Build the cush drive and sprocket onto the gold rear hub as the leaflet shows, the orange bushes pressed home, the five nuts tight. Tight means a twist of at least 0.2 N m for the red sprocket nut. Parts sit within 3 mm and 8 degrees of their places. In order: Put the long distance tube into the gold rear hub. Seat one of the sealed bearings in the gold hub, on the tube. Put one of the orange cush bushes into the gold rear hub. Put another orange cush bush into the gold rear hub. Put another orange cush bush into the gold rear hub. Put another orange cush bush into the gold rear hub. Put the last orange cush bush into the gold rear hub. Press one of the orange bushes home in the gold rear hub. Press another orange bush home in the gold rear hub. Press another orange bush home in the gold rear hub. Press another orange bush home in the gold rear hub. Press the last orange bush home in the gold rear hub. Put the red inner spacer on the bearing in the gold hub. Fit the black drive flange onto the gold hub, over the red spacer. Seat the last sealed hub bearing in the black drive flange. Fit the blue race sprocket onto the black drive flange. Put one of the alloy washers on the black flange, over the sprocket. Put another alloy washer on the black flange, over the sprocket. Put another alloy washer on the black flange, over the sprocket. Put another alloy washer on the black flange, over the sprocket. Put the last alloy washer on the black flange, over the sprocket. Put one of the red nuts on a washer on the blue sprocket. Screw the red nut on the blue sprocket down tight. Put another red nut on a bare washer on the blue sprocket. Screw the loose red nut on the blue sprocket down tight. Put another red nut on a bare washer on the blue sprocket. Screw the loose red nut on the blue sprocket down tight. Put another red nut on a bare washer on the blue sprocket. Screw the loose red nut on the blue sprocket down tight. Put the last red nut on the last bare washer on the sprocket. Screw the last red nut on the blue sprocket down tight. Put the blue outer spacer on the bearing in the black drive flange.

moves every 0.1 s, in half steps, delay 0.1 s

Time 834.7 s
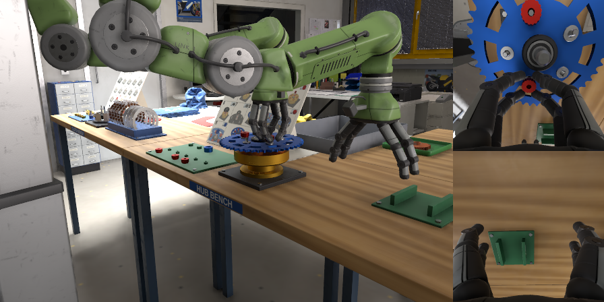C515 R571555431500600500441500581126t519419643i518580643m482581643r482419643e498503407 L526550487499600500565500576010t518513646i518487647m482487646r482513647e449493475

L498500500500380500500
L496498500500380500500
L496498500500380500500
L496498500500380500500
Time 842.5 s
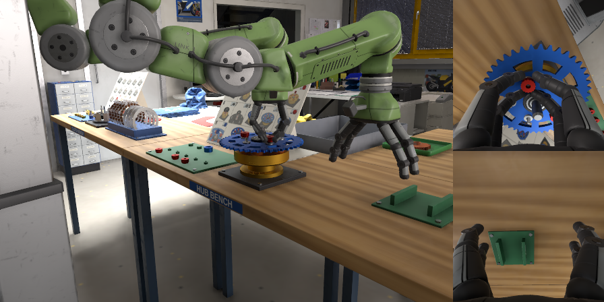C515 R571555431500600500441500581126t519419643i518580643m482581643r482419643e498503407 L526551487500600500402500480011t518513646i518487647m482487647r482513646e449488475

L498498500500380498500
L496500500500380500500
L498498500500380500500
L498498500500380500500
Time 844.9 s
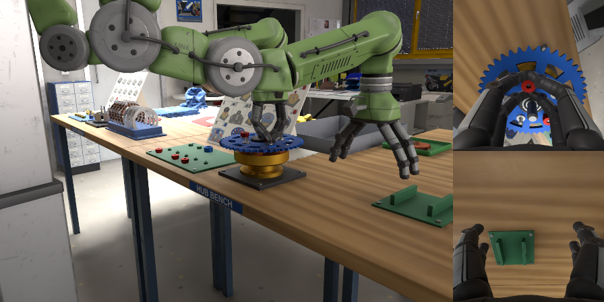C515 R571555431500600500441500581126t519419643i518580643m482581643r482419643e498503407 L526551487500600500400500506000t519504646i518494646m482496646r482506646e449491475

L496498500500620500500
L496498500500620500500
L496498500500622500500
L498498500500622500500
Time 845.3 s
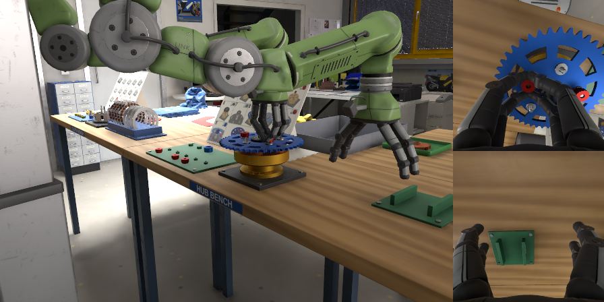C515 R571555431500600500441500581126t519419643i518580643m482581643r482419643e498503407 L526551487500600500443500582000t519504646i518494646m482496646r482506646e449495475

L498498500500620500500
L496498500500620500500
L496498500500620500500
L496498500500620500500
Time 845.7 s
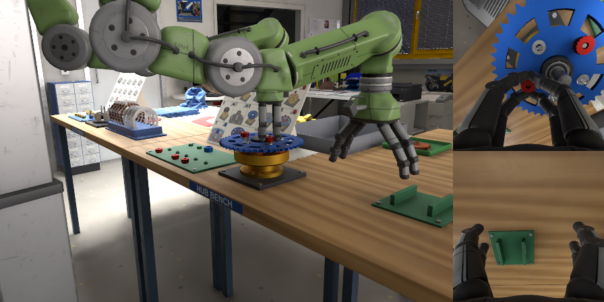C515 R571555431500600500441500581126t519419643i518580643m482581643r482419643e498503407 L526551487499600500529500596000t519504646i518494646m482496646r482506646e450498475

L496498500500620500500
L496498500500620500500
L496498500500620498500
L496498500500620498500
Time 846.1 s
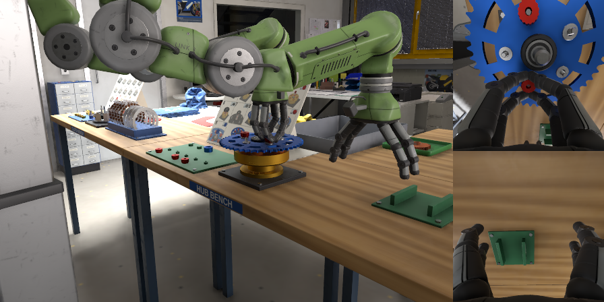C515 R571555431500600500441500581126t519419643i518580643m482581643r482419643e498503407 L526551487499600500593500537000t519504646i518494646m482496646r482506646e450501475

L496498500500620500500
L498498500500612500500t499485492m500523487r500476486
L498498500500570500500t499490495i500517491m500516492r500483491
L496498500500526500500t500501499i500504497m500502498r500496497
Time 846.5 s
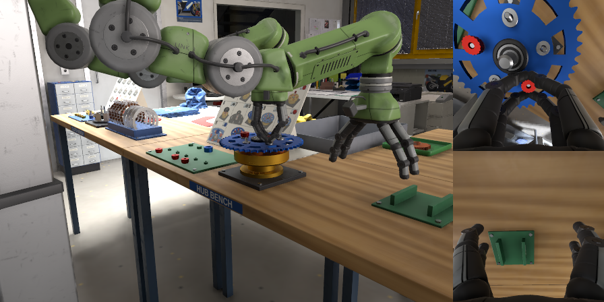C515 R571555431500600500441500581126t519419643i518580643m482581643r482419643e498503407 L526551487500600500590500457000t519504646i518494646m482496646r482506646e451504475

Lt500508501i500494500m500493500r500506500
Li500493500m500492500r500507500
Li500493501m500493501
hold
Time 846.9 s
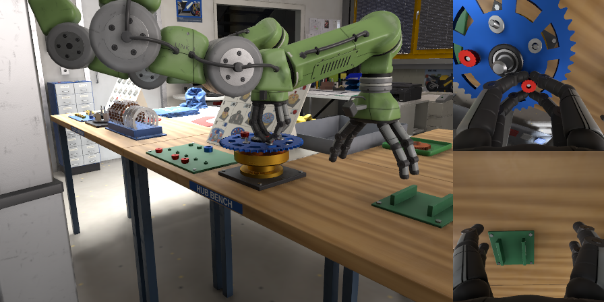C515 R571555431500600500441500581126t519419643i518580643m482581643r482419643e498503407 L526551487500600500588500453006t519512647i518490646m482490646r482511646e451504475

Lt500501500
hold
hold
L498498500500450500500
L498496500500400500500
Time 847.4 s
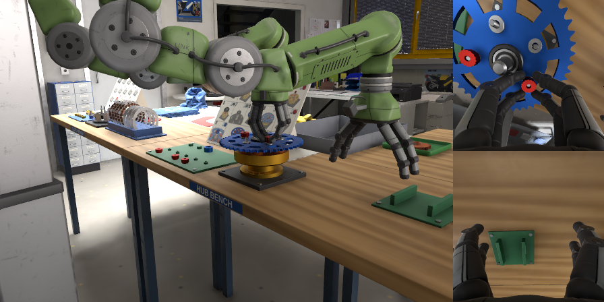C515 R571555431500600500441500581126t519419643i518580643m482581643r482419643e498503407 L526551487500600500590500457010t519513647i518487647m482487647r482513646e451503475

L496496500500382500500
L496496500500382500500
L496498500500380500500
L498498500500380500500
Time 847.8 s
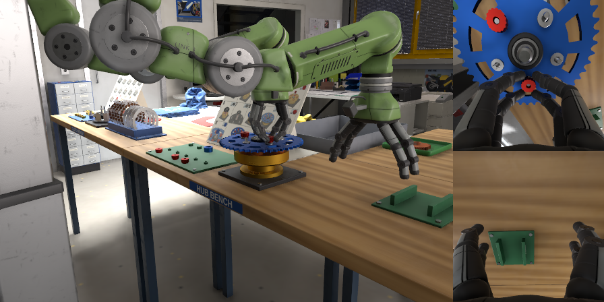C515 R571555431500600500441500581126t519419643i518580643m482581643r482419643e498503407 L526551487499600500591501541010t519513647i518487647m482487647r482513646e450499475

L498498500502380500500
L498498500500380500500
L496500500500380498500
L496500500500380500500
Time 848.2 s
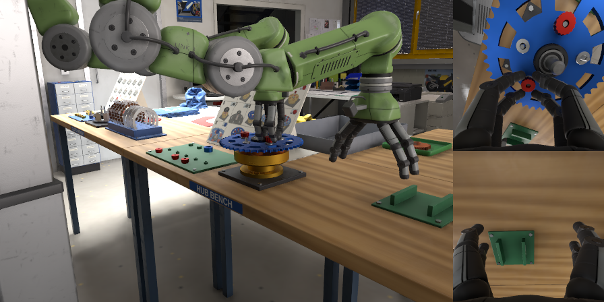C515 R571555431500600500441500581126t519419643i518580643m482581643r482419643e498503407 L526551487499600500524500597010t519513647i518487647m482487647r482513646e450495475

L496498500500380500500e502488500
L498496500500380500500
L498498500500380500500
L496498500500380500500
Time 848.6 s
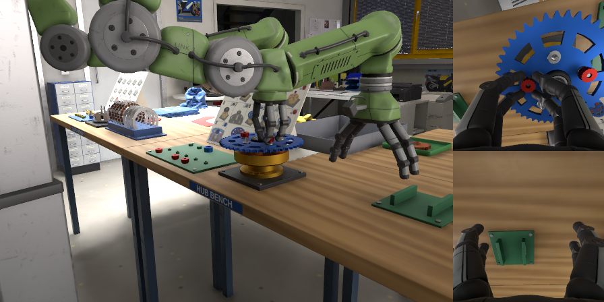C515 R571555431500600500441500581126t519419643i518580643m482581643r482419643e498503407 L526551487500600500439500579010t519513647i518487647m482487647r482513646e450491475

L494500500500380500500
L496500500500380500500e500488500
L496498500500380500500e502498500
L498498500500382500500
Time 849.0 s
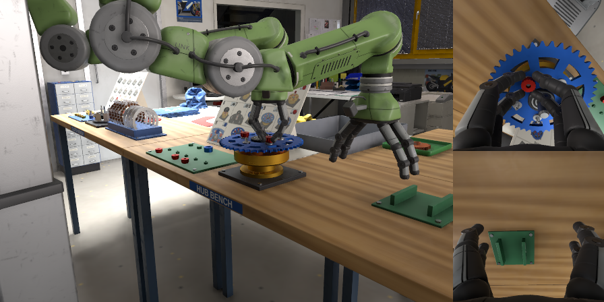C515 R571555431500600500441500581126t519419643i518580643m482581643r482419643e498503407 L526551487500600500400500502010t519513647i518487647m482487647r482513646e449489475

L498498500500380500500
L498498500500380498500
L496498500502380498500
L496498500500380500500
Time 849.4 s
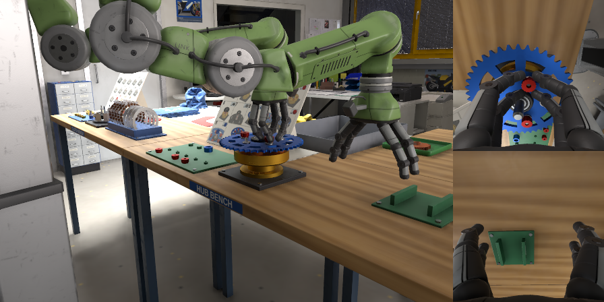C515 R571555431500600500441500581126t519419643i518580643m482581643r482419643e498503407 L526551487500600500436500423010t519513647i518487647m482487647r482513646e449485475

L496498500500380500500
L496498500500380500500t500497500i500503500m500503500r500498500
L496502500500380500500t500495500i500505500m500505500r500496500
L496502500500388500500t500495500i500505500
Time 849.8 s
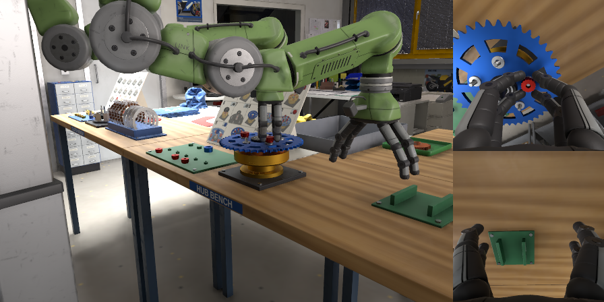C515 R571555431500600500441500581126t519419643i518580643m482581643r482419643e498503407 L526551487500600500520500402008t519512647i518488647m482488647r482512646e449482475

L496502500500430500500t500495500i500506500m500505500r500496500
L496498500500474500500t500495500i500505500m500505500r500496500
L498498500r500496500
Lt500499499i500502499m500502499r500498500e498550500
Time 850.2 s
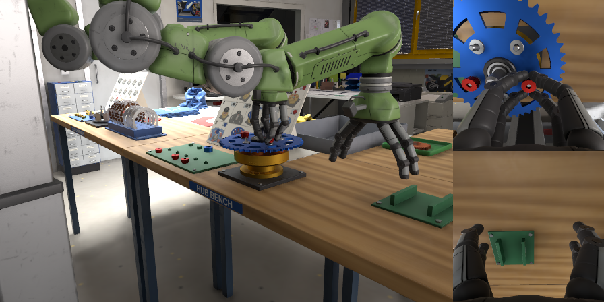C515 R571555431500600500441500581126t519419643i518580643m482581643r482419643e498503407 L526551487500600500559500419000t519507647i518493648m482493647r482508647e449482475

Lt500492496i500512495m500511495r500491496e498550498
Lt500488494i500518491m500518491r500484492
Lt500486493i500520490m500520490r500482491
L498498500500508498500
L498498500500550498500
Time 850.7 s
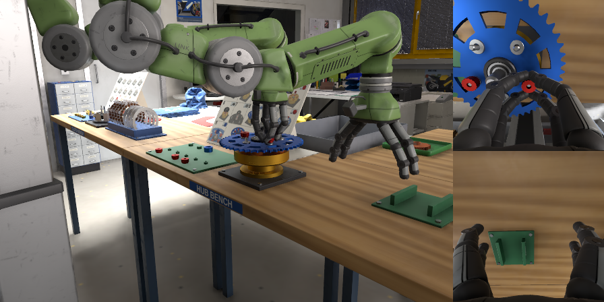C515 R571555431500600500441500581126t519419643i518580643m482581643r482419643e498503407 L526551487500600500557500418000t519505646i518495647m482495647r482506646e449482475

L498498500500594500500t499486493i500520489m500519490r500482491
L498498500500616500500t499485492i500523487m500521488r500480489
L498498500500620500500t500483492i500525486m500523487r500478488
L496498500500620500500t500483491i500526485m500524486r500476487
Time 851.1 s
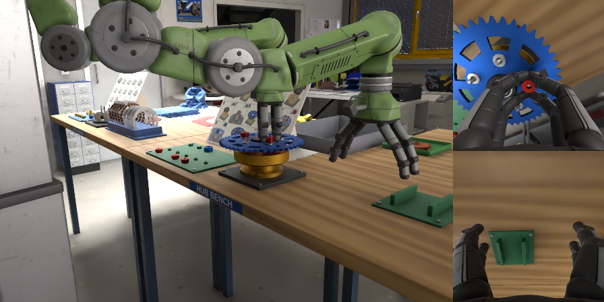C515 R571555431500600500441500581126t519419643i518580643m482581643r482419643e498503407 L526551487500600500482500402000t519505646i518494647m482496646r482507646e449485475

L496498500500620500500
L496498500500620500500
L496498498500622500500
L496498500498620500500
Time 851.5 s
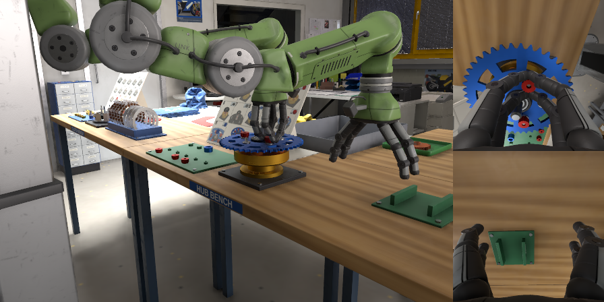C515 R571555431500600500441500581126t519419643i518580643m482581643r482419643e498503407 L526551487500600500412500453000t519504646i518494647m482496646r482506646e449489475

L496498500498620500500
L496498500500620500500
L496498500500620500500
L496498500500620500500
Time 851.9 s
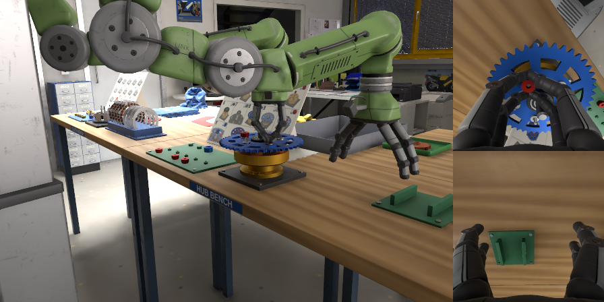C515 R571555431500600500441500581126t519419643i518580643m482581643r482419643e498503407 L526551487499600500408500539000t519504646i518494647m482496646r482506646e449492475

L498498500500622500500
L498498500500622500500
L496498500500620500500
L496498500500620498500
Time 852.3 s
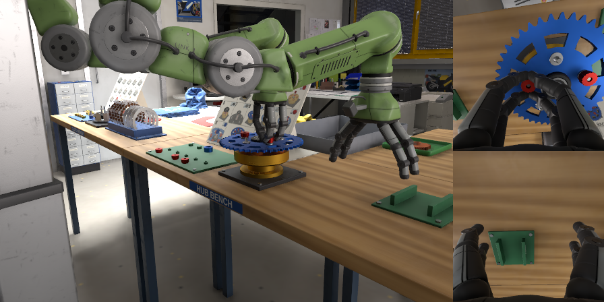C515 R571555431500600500441500581126t519419643i518580643m482581643r482419643e498503407 L526551487499600500473500596000t519504646i518494647m482496646r482506646e450496475

L496498500500620500500
L496498500500620500500
L496498500500620500500
L496498500500620500500
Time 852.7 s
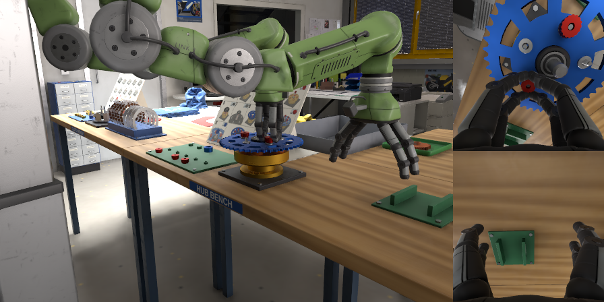C515 R571555431500600500441500581126t519419643i518580643m482581643r482419643e498503407 L526551487500600500558500581000t519504646i518494647m482496646r482506646e450499475

L496498500500620500500
L496498500500620500500
L496498500500620500500
L496498500500622500500
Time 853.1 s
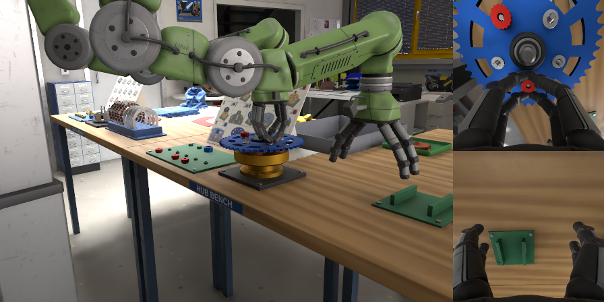C515 R571555431500600500441500581126t519419643i518580643m482581643r482419643e498503407 L526551487499600501600500505000t519504646i518494647m482496646r482506646e450502475

L496500500500612500500i500525485r500477487
L496498500500570500500t500489494i500518490m500516491r500483491
Lt500500498i500504496m500502497r500496497
L498498500500504498500t499508500i500494499m500492500r500505500
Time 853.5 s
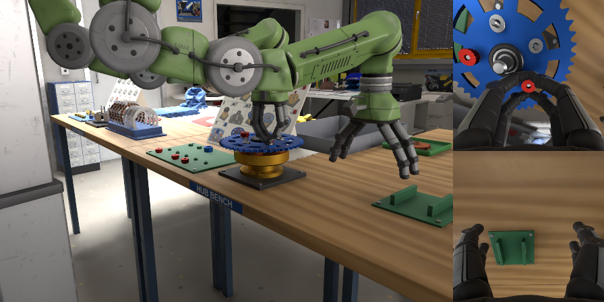C515 R571555431500600500441500581126t519419643i518580643m482581643r482419643e498503407 L525551487500600501588501453000t519505646i518494647m482496646r482507646e451504475

Li500493500m500491500r500506500
Lm500493501r500506501
Li500495501m500495501
L496500500i500498500m500498500
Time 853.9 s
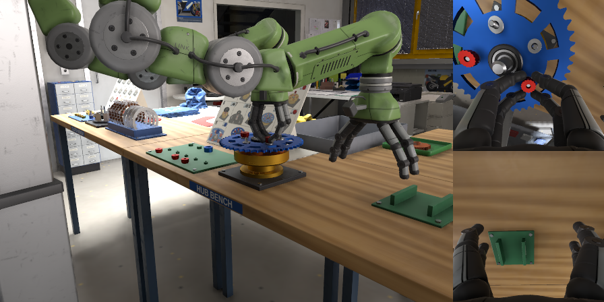C515 R571555431500600500441500581126t519419643i518580643m482581643r482419643e498503407 L526551487500600501588500453009t518512646i518488646m482488646r482513646e450504475

Li500499500e512532504
Le512530504
Le514530504
Le514530504
Le514530504
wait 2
L498496500500450500500
L498494500500400500500
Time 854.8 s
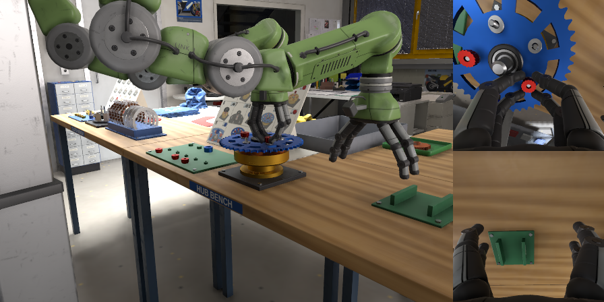C515 R571555431500600500441500581126t519419643i518580643m482581643r482419643e498503407 L526551487500600501590500457009t518512646i518487646m482487646r482513646e450504475

L496494500500382500500
L496496500500380500500
L496498500500380500500
L498498500500380500500
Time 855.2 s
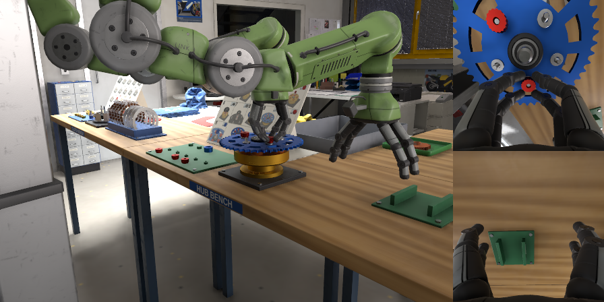C515 R571555431500600500441500581126t519419643i518580643m482581643r482419643e498503407 L525551487499600501591500542009t518512646i518487646m482487646r482513646e450499475

L498498500500380500500
L498498500500380498500
L496498500500380498500
L496498500500380500500
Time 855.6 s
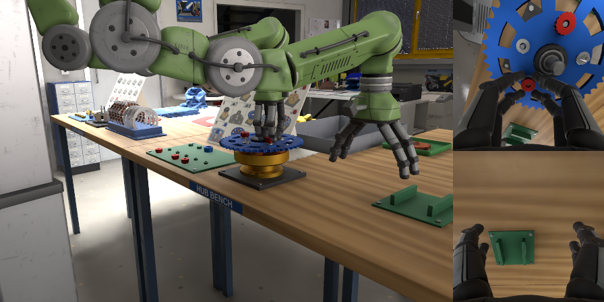C515 R571555431500600500441500581126t519419643i518580643m482581643r482419643e498503407 L526551487500600500524500597009t518512646i518487646m482487646r482513646e449495475

L496498500500380500500e502486502
L498498500500380500500
L498498500500380500500
L498498500500380500500
